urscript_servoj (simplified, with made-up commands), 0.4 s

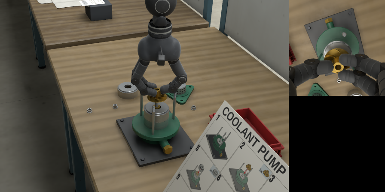R joints 29 131 -77 122 -39 11 5, 189 -804 160, 1 0 -100, 6 100 0, 7, tips 0 -17 159, 15 13 160, -15 13 160. Torso joints 745. Base. Camera -749 -729 752, 84 -3 -54, -3 -100 1
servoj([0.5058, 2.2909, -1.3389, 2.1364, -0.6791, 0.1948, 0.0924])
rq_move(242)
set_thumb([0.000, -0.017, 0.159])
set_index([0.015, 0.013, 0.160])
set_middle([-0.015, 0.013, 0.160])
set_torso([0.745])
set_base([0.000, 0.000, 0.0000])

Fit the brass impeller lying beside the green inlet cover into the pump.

servoj([0.5055, 2.2744, -1.3498, 2.1317, -0.6716, 0.1795, 0.0926])
rq_move(255)
set_thumb([0.000, -0.013, 0.157])
set_index([0.015, 0.011, 0.159])
set_middle([-0.015, 0.009, 0.158])
set_base([0.000, 0.000, 0.0001])
